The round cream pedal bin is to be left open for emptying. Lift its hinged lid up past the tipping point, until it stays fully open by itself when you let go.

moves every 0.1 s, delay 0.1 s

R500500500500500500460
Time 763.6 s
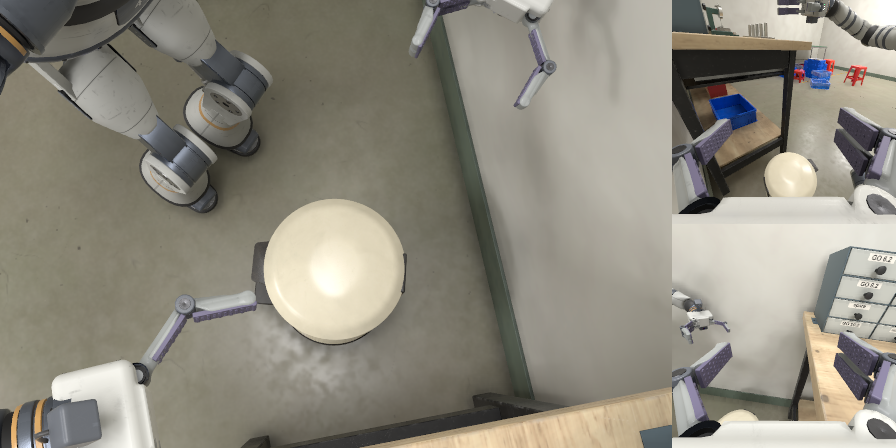C578 R490622245596517524526489404120e374634250 L538665326452518414412494548120e539623429

R499507510500497501460
R496518525500492503460
R494533538499489505500
R492547542499487507500
R491558540499488508460
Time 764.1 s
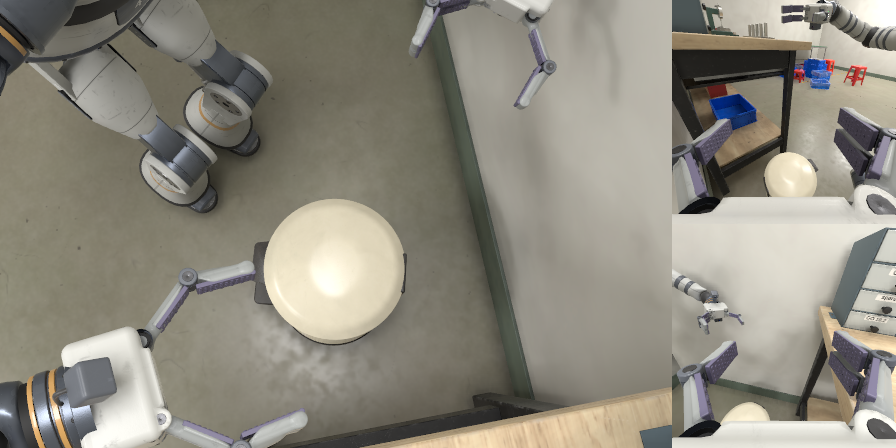C578 R488633257591522535538490408087e371636252 L538665326452518414412494548120e539623429

R489564533499490508460
R489567527498494508460
R488569522498496509460
R488570518497499509464
R487570514497501509500
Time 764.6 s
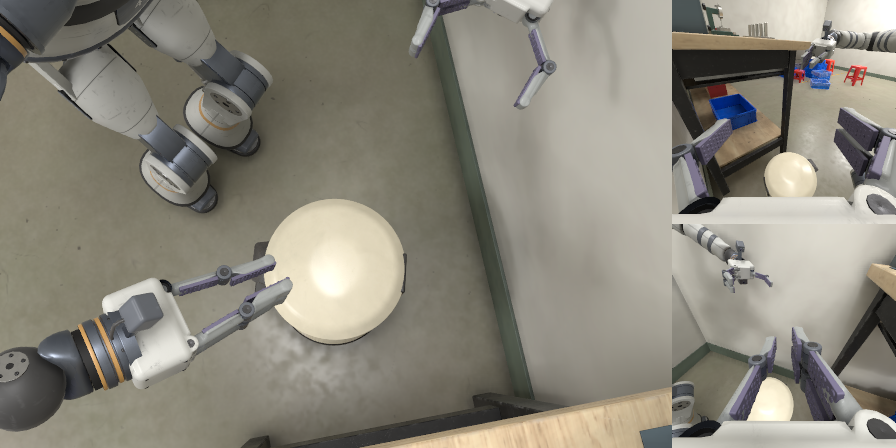C578 R482666270584535542547493412008e367640254 L538665326452518414412494548120e539623429

R487570512497503510500
R486571511497505510500
R485570511497506510500
R484570510497508510500
R483571509497509510500
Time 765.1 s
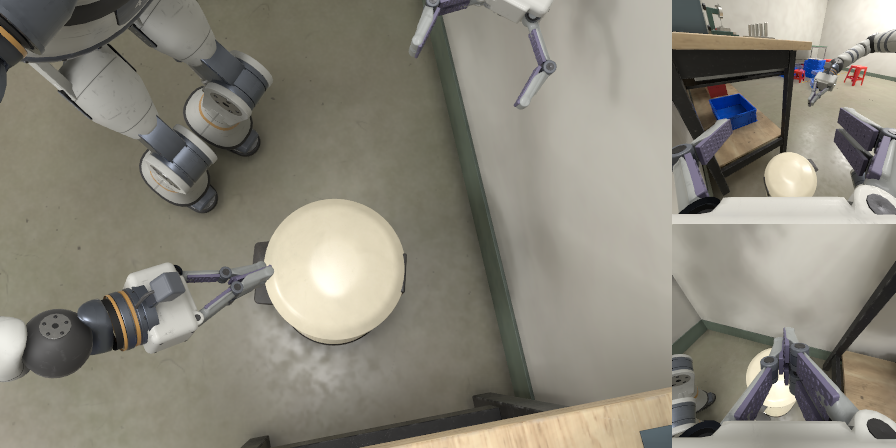C578 R475700276581549533540495409000e369641253 L538665326452518414412494548120e539623429

R482570509498509510500
R480571509498510511500
R479572509498510511500
R477572511498510512500
R476570513498510512500
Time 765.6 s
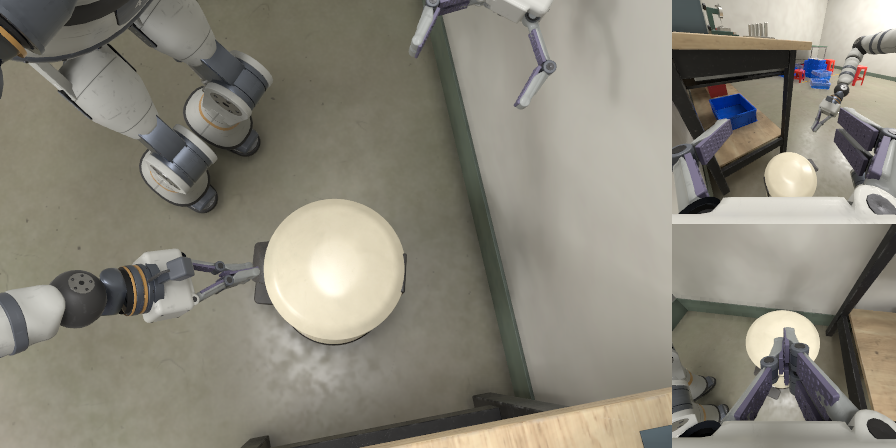C578 R466734281575563519526498403000e385648246 L538665326452518414412494548120e539623429

R474567515498510512500
R473566518499509512500
R473561519499508512500
R474555520499506511500
R478544518499505510500
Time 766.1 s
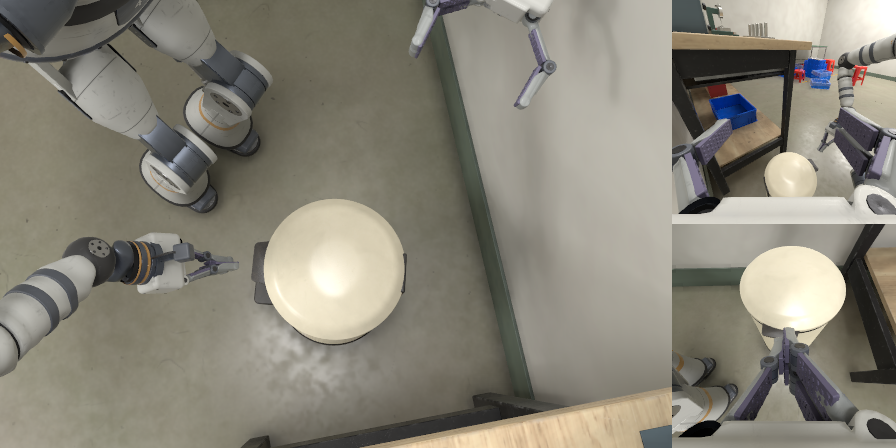C578 R454765290565576508512500401000e402667248 L538665326452518414412494548120e539623429

R483532515499503508500
R489520510500502505500
R494510505500501503500
R497504502
hold
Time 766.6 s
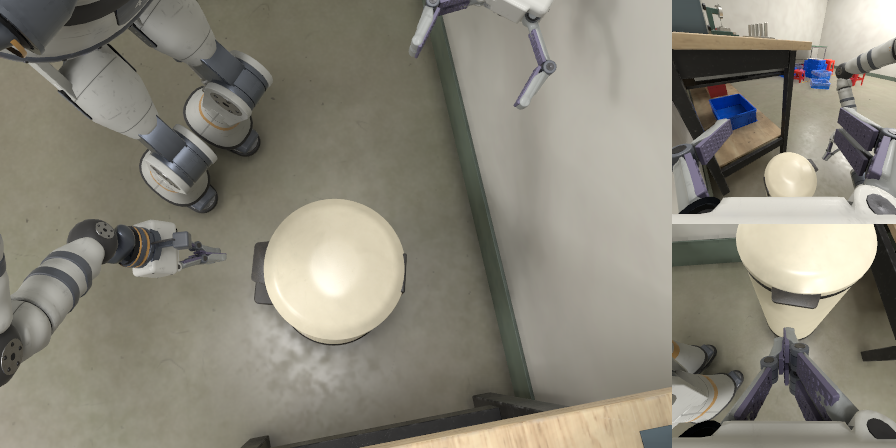C578 R448775295559581505509500400000e406675252 L538665326452518414412494548120e539623429

hold
hold
R510515498
R520529496500499500500
R526531496
R526522497
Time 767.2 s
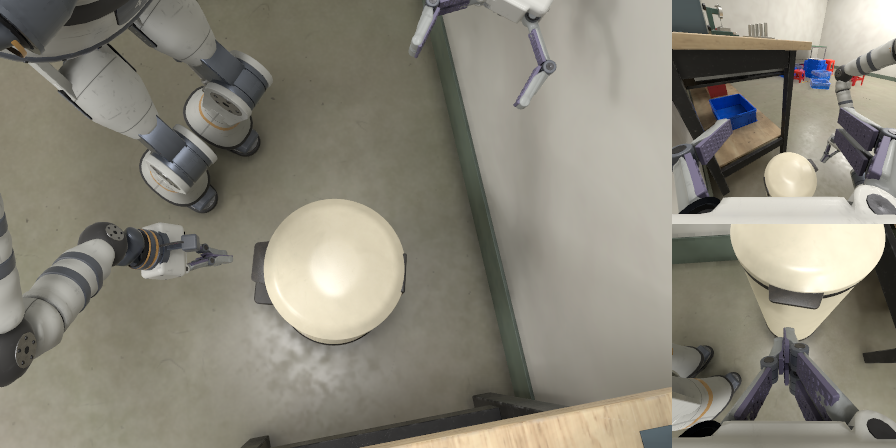C578 R453782294559581506510500400000e412680255 L538665326452518414412494548120e539623429

R522511498
R518502499
R510490499
R504479500
R502470499
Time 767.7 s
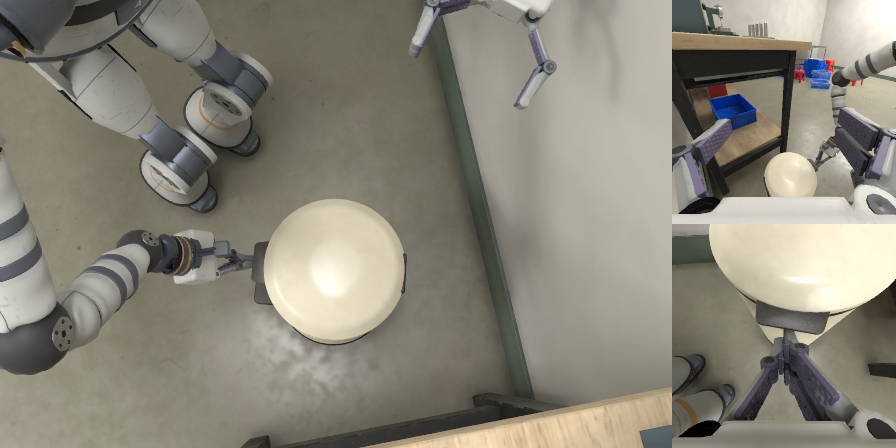C578 R462784293558581506510500400000e416679255 L538665326452518414412494548120e539623429

R504464499
R507457499
R511451499500500498500
R517446499
R522445498500500498500e505463486
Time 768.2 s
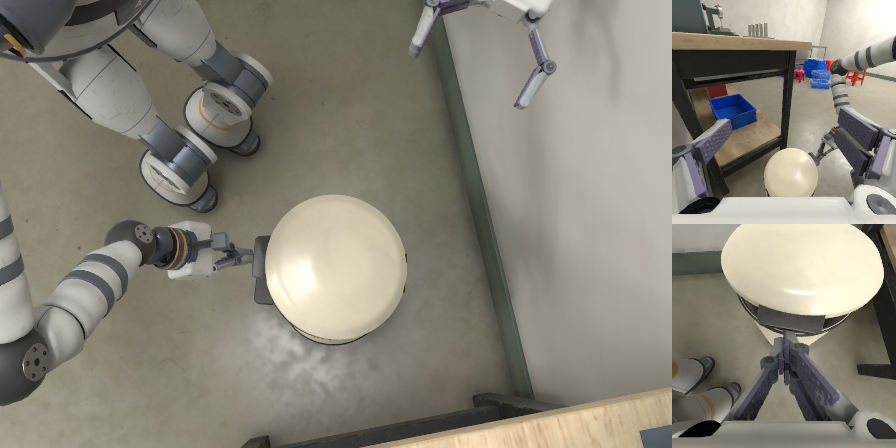C578 R464764293559581505510500400000e415665247 L538665326452518414412494548120e539623429

R528445498500500498500e510462488
R532448497500500498500e513463491
R538451497500500497500e517464494
R542453497
R547457497500500498500
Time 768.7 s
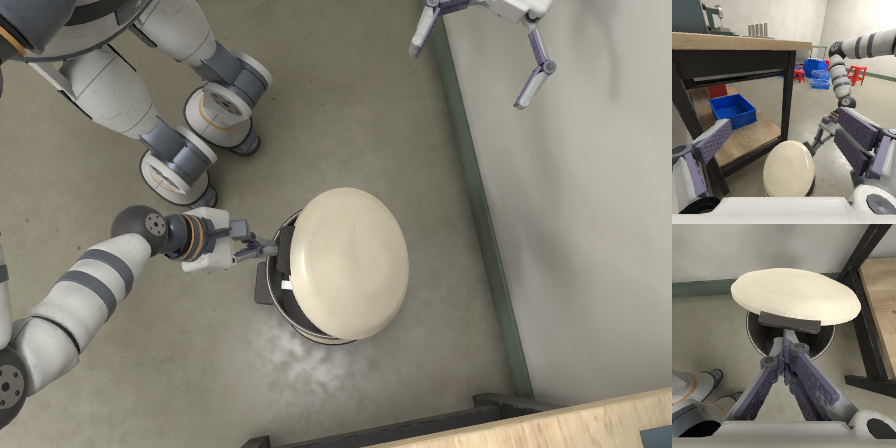C578 R479739292561579505509500400000e422647243 L538665326452518414412494548120e539623429

R549462496501499498500
R553467495
R554472495500500498500
R557477495
R557482495500500498500
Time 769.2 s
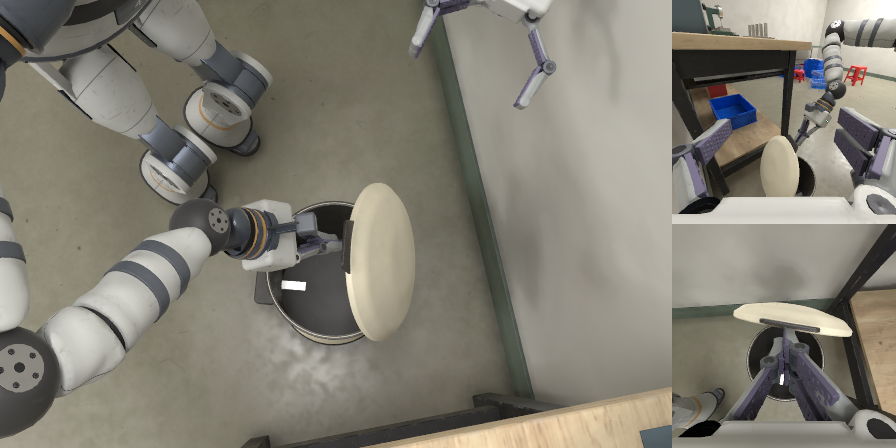C578 R504722290563578506510500400000e438631248 L538665326452518414412494548120e539623429

R553488496500500497500
R545493496
R536497497
R527499497
R519501498500500499500
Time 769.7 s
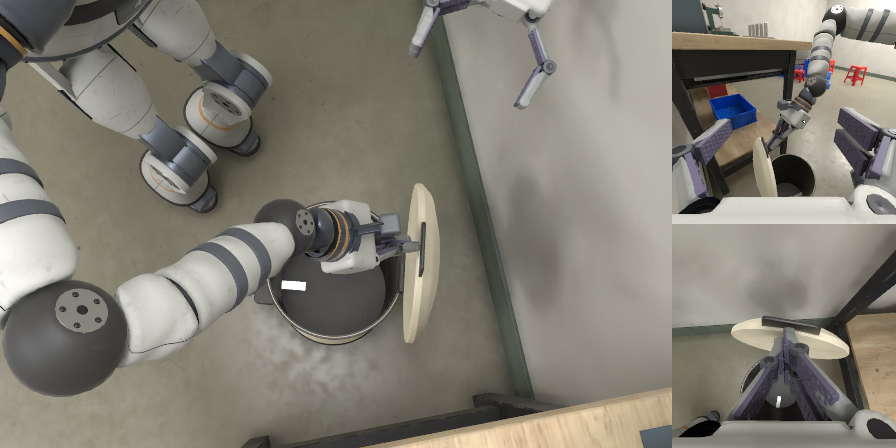C578 R527718288564576507510500400000e451627256 L538665326452518414412494548120e539623429

R512501498
R505501499
hold
hold
hold
hold
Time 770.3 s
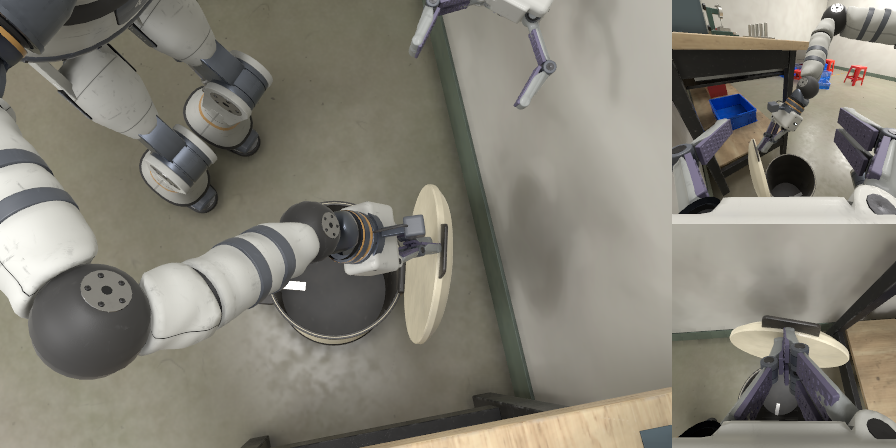C578 R531718288565576507510500400000e453628257 L538665326452518414412494548120e539623429

R488492499500500500540e493491495
R476482499500500500540
R464472499500500500540
R459470499500500500540
R459470499500500500540
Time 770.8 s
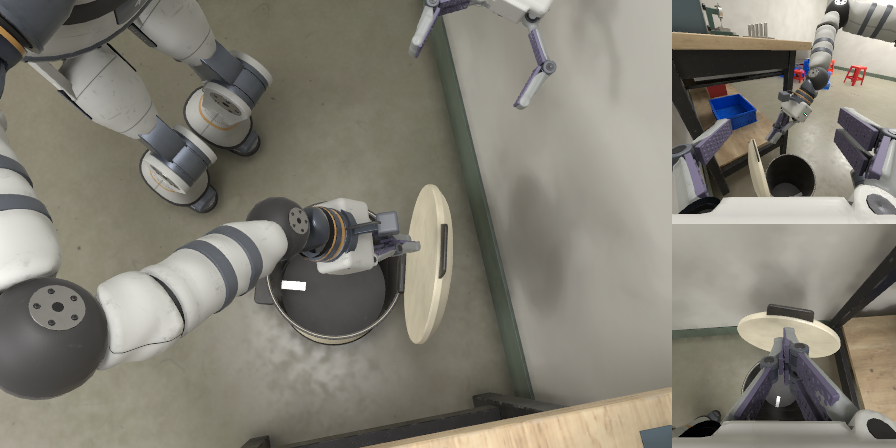C578 R519709287565575506510500400001e443620252 L538665326452518414412494548120e539623428

R463473499500500500540
R473479500500500501540
R481486500500500501540
R490492500500500501540
R496498500500500500540
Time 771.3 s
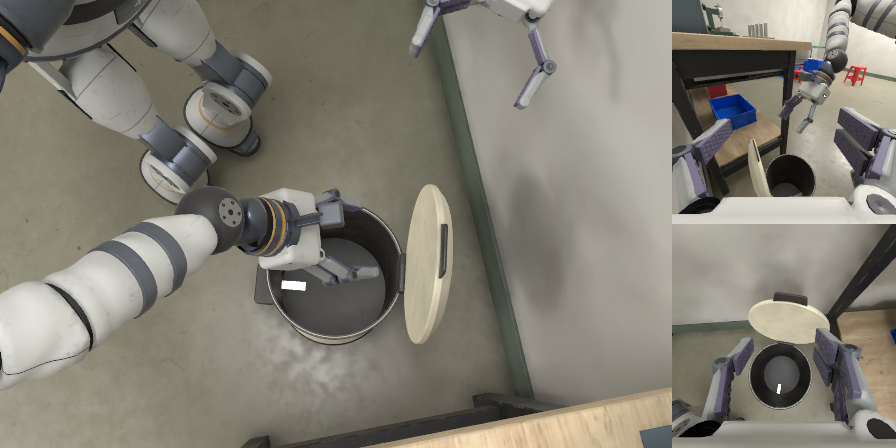C578 R507699287565575506509500400093e430612249 L538665326452518414412494548120e539623428

R499500500500500500527
hold
hold
hold
hold
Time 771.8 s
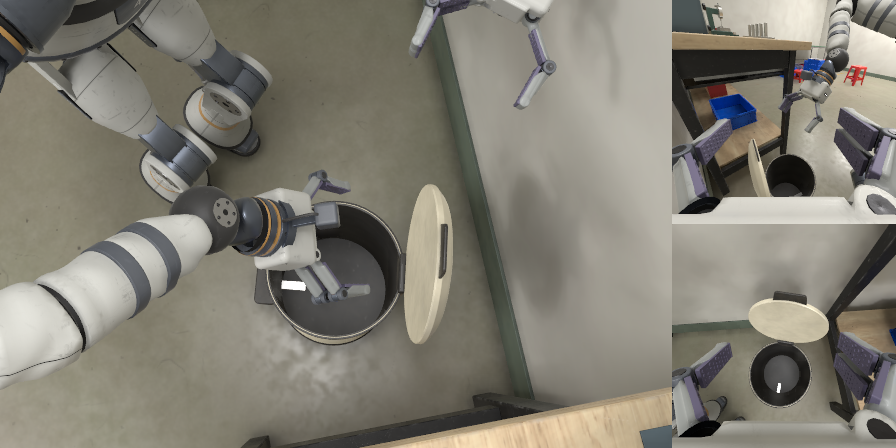C578 R506699287565575506509500400120e430612249 L538665326452518414412494548120e539623428

hold
hold
hold
hold
hold
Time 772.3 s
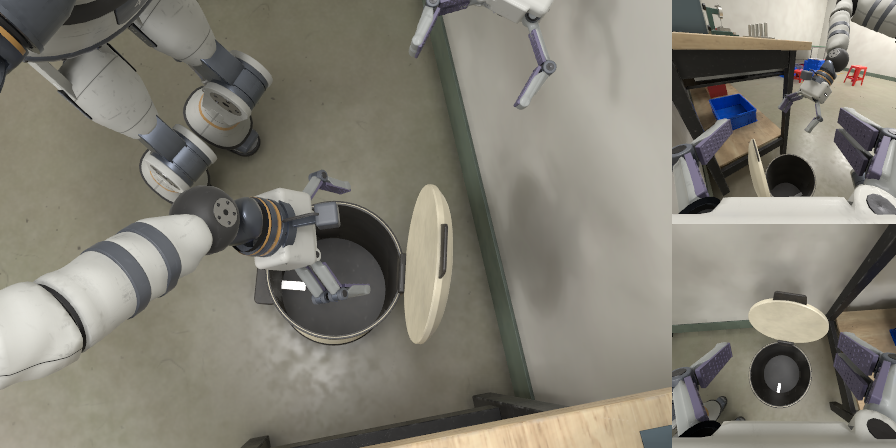C578 R506699287565575506509500400120e430612249 L538665326452518414412494548120e539623428

done
